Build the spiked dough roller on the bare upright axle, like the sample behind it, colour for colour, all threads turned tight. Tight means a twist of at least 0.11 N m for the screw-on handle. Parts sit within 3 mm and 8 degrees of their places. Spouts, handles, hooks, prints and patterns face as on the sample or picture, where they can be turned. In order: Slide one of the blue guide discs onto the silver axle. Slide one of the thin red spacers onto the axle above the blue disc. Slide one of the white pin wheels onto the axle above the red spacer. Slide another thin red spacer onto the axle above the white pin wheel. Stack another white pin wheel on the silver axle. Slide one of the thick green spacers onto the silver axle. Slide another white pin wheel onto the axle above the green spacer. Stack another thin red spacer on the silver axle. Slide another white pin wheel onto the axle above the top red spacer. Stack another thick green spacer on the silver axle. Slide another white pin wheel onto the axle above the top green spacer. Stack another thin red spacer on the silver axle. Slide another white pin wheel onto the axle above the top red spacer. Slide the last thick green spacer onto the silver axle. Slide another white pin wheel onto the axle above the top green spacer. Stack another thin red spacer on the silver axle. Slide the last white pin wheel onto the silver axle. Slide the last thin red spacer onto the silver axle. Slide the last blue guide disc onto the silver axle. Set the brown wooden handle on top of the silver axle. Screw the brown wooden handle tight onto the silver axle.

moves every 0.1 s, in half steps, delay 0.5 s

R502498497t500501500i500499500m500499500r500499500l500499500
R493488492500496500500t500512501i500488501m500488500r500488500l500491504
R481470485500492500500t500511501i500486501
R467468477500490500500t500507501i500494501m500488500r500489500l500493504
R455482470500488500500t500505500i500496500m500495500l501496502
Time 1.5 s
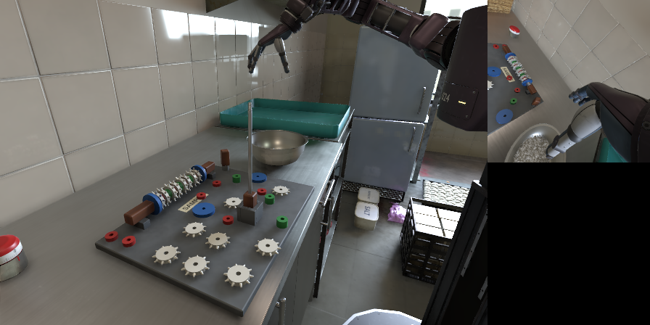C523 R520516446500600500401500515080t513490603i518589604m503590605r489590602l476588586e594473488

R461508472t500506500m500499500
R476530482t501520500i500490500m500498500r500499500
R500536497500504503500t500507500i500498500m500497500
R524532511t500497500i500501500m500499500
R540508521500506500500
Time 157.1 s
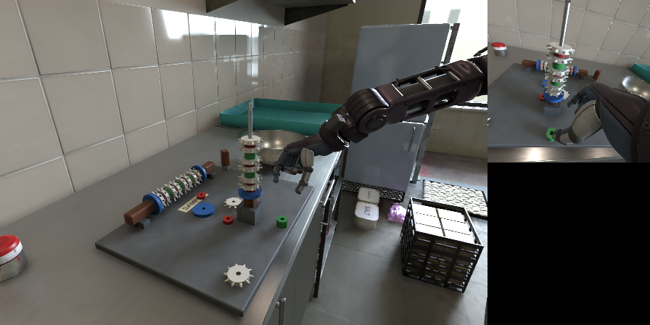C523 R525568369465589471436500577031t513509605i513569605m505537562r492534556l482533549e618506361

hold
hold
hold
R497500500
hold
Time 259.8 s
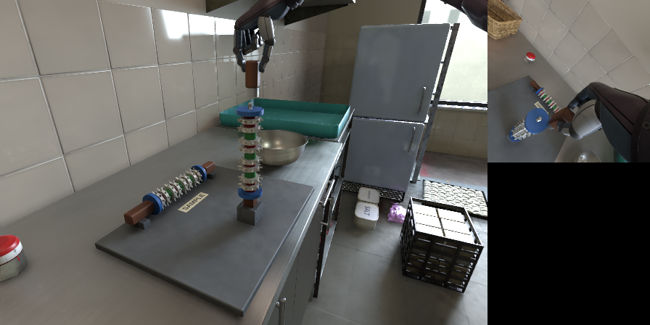C523 R506509378500600500405500531011t513523604i513554605m506538553r491535547l482535543e578455417

Re511450473
R501498496e513442464
Re512438459
Re510438452
Re508440448
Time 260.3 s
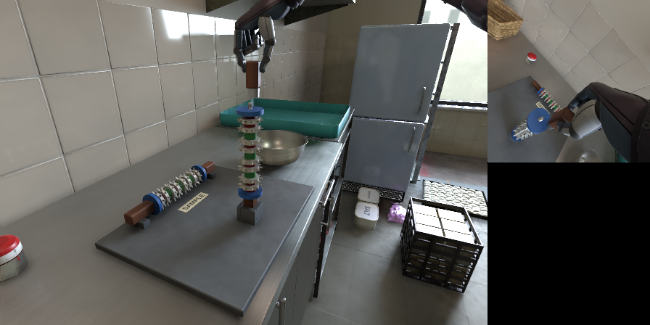C523 R506509378500600500405500531011t513523604i513554605m506538553r491535547l482535543e578455417

Re505448448
hold
hold
hold
hold
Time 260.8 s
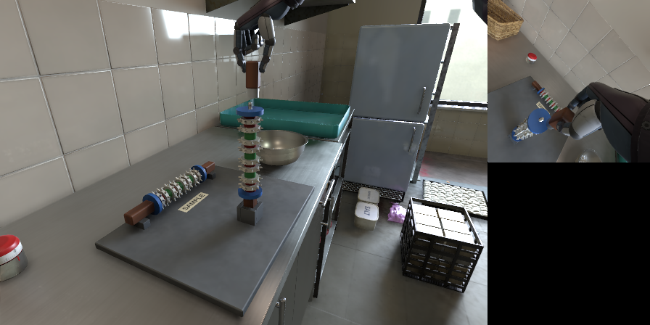C523 R506509378500600500405500531011t513523604i513554605m506538553r491535547l482535543e580440407

R498500493
R497500488
R497500485e492508504
R497500485e493512509
R497500488e491514508
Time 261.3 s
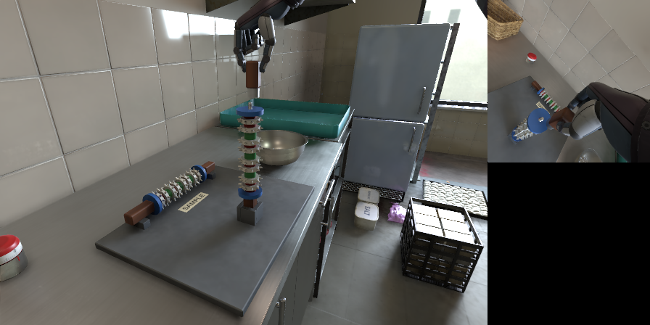C523 R506509378500600500405500531011t513523604i513554605m506538553r491535547l482535543e581434401

R496502489e489512507
R495502486e489512507
R495502486e489510504
R497504488e491512508
R499508492e491514511
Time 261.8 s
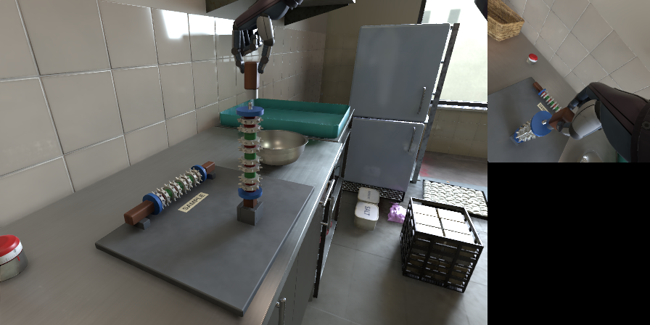C523 R505509376500600500405500531011t513523604i513554605m506538553r491535547l482535543e579435401

R501510496e495516514
R501510498e495518514
R501498498e501498498
hold
hold
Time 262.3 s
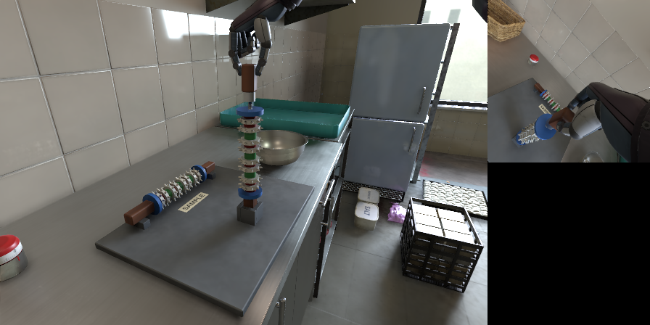C523 R504510373500600500405500531011t513523604i513554605m506538553r491535547l482535543e577438403

hold
hold
hold
R501494498
R500490497e503506510
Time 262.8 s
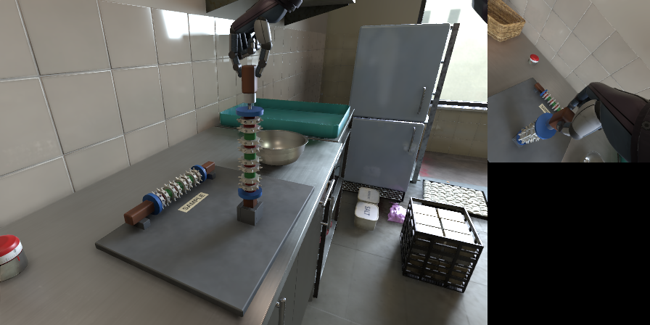C523 R504511373500600500405500531010t513523604i513554605m506538553r491535547l482535543e576439404

Re503508510
hold
hold
R501496496
R501498496
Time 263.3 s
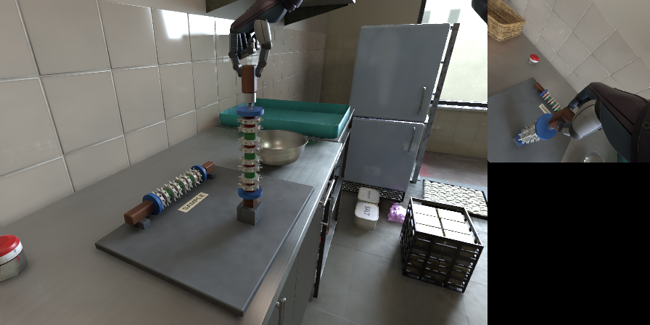C523 R504510373500600500405500531010t513523604i513554605m506538553r491535547l482535543e576439404

R502502497
R504508495t500514496r500501499e496514512
R502510497e495520516
R501510498e495520514
R500510497e494516511
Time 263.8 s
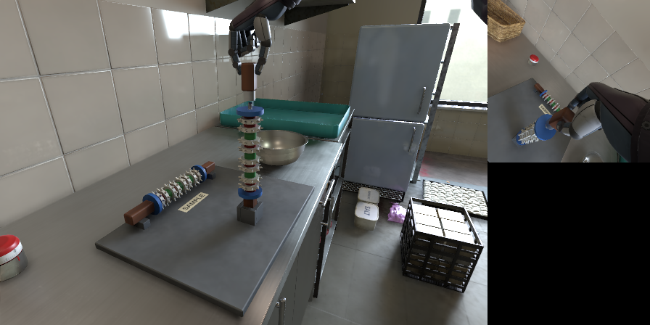C523 R504509373500600500405500531010t513523604i513554605m506538553r491535547l482535543e577440405

R501510496e493518512
R501508496e496518512
Re497516510
R501498498e501498498
hold
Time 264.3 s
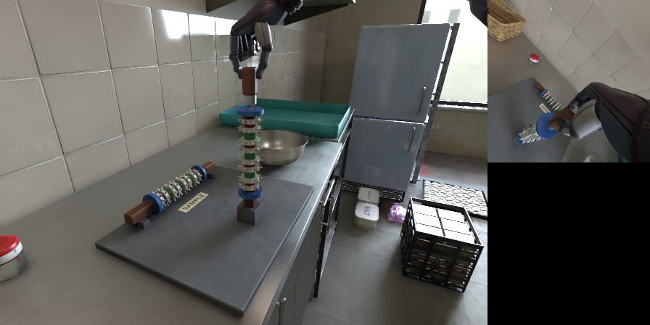C523 R504512373500600500405500531010t513523604i513554605m506538553r491536547l482535543e576443407

hold
hold
hold
hold
R500500497500514500500
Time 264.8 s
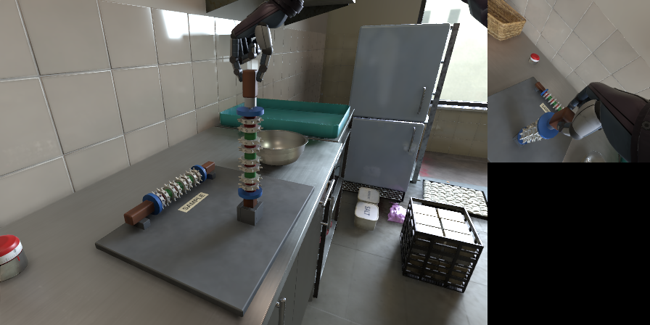C523 R505512373500600500405500531010t513523604i513554605m506538553r491536547l482535543e575446409

R500500497500534500500
R501500496501566498500
R501500496501588498500e450472434
R499500494502580501500e455470430
R500500497502560501500e471470437
R501498498500532500500
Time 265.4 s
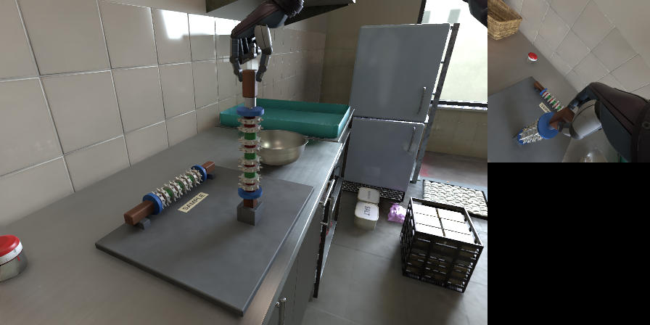C523 R504512373500600500407500537010t512523604i513554605m506538553r491536547l482535543e574445408

hold
R501500498
hold
hold
hold
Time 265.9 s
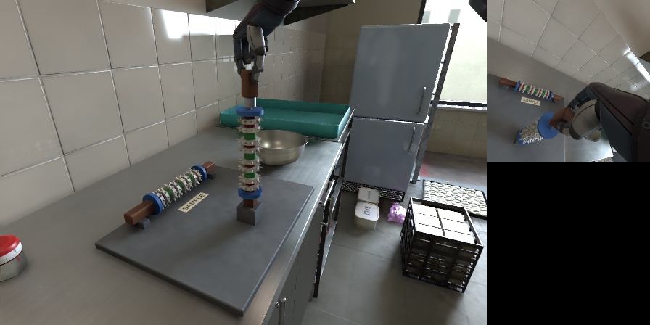C523 R504512373500600500445500583010t512523604i513554605m506538553r491536547l482535543e565438394

hold
R501502496t502514496
hold
hold
hold
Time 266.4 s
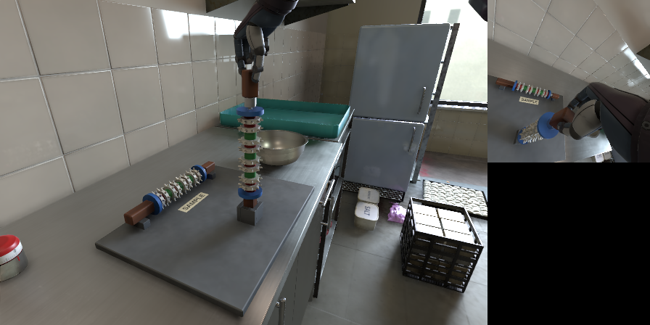C523 R504512373500600500446500584010t512523604i513554605m506538553r491536547l482535543e564438392

R500500497500494500500t501507498i501493498
R501500496501480498500t499500500i500499500
R502500497500444500500t500498500i500502500e531506539
R502500497500408500500t500496500i500504500e550534582
R503500500500390500500t500492500i500509500m500500502r500500501l500500501
R502500501500386500500t500492500i500509500m500499506r500497503l501498502
R501498498500392500500t500496500i500506500m500498506r500498505l500498504
R498498496499398502500i500501500m500499506r500499503l500499503
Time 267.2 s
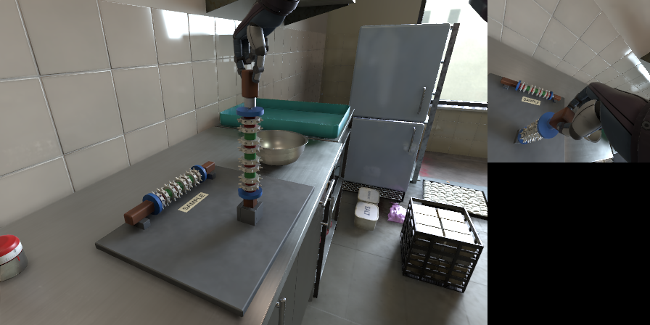C523 R504513373500600500437500578012t512522604i512555605m506538553r491536547l482535543e565438393

R496498495499402502500m500500504r500500502l500500502e518576552
R497500498500404500500r500501503l500501503
R500500500500402500500m500500502
R501500498500396500500r500501503
R501500496500396500500r500500502
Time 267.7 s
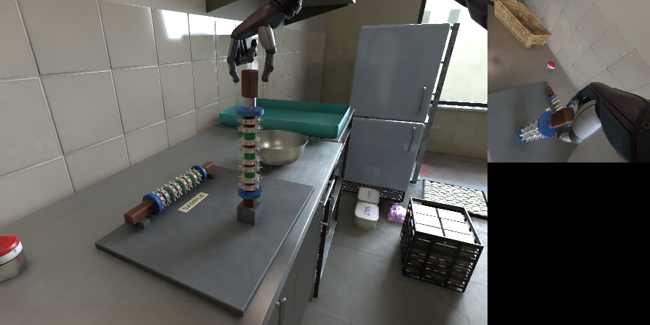C523 R505513373501600501400501495024t512514604i512565605m506536558r492534550l482533546e578449413

R501500496500416500500
R501500496500442500500r500499501
R502498497500468500500
R502498497
hold
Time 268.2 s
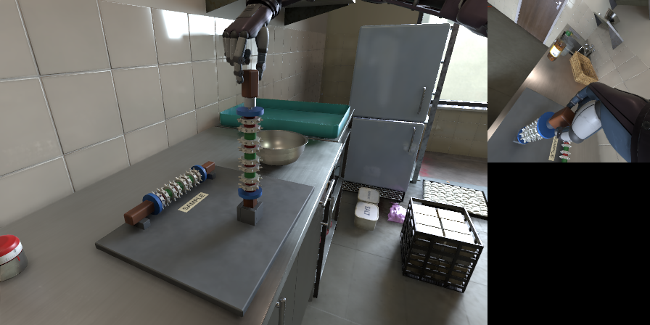C523 R505513373501600500441500419023t512514604i512564606m506536562r492535554l481534549e577467422

hold
R500500497502506501500t500505500i500494500l501499501
R500498497502514501500
R502498497500528500500i500494500e519484508
R502500497500544500500t500504500i500494500
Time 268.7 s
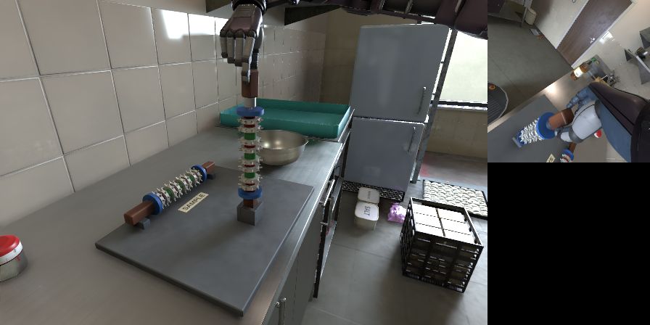C523 R505513373501600500474500404023t512514604i512564606m506536562r492534555l482534549e569474420

R502498497502566501500t500504500
R501498496502584501500
R501498496499592502500i501495499e538442497
R502498494499594502500t501506498i502491497m500500498r500500498l500500499
R502498494500594500500t501510497i502488496m500500497l500500498
